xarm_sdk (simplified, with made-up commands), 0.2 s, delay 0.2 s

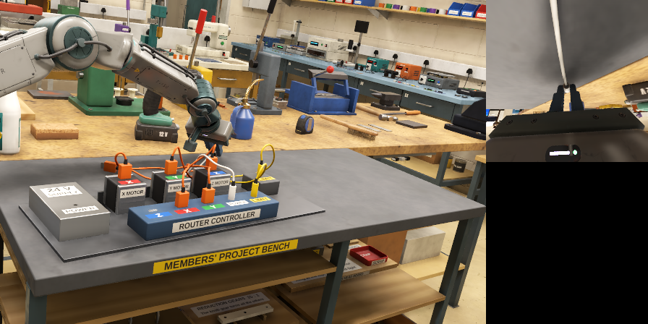R 850 259 26, 56 41 -72, -60 80 0, 11. Base. Camera 110 -858 398, 58 77 -28, 82 -56 15
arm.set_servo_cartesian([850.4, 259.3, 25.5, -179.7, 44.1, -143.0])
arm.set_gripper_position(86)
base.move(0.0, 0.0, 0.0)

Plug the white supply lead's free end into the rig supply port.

arm.set_servo_cartesian([813.6, 232.9, 101.5, -192.4, 41.3, -157.6])
arm.set_gripper_position(0)
